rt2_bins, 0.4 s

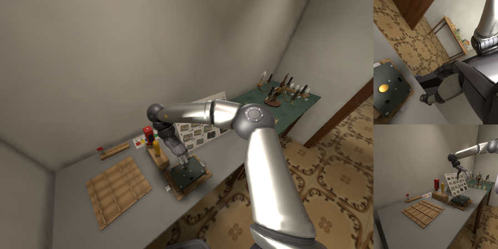R 412 -37 1072, -2 1 -100, -83 -56 1, 60, tips 13 3 104, 17 75 105, 3 78 105, -10 76 102. Base. Camera 134 -16 1512, 72 -13 -68, -17 -98 0

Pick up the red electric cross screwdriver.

0 155 147 130 128 128 229 71 128 125 128 128 130 128 128 127 128 128 128 128 128 128 128
